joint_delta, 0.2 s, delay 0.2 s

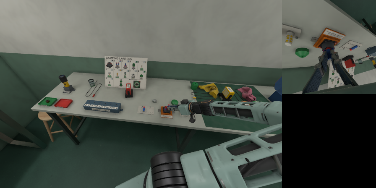R joints 110 58 56 121 8 13 85, 411 -310 76, 71 18 -68, -25 97 -1, 13. Torso joints 347. Base. Camera -2 103 691, 69 -28 -66, -38 -92 0

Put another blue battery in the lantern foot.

R495516490496496492491487 B500500500
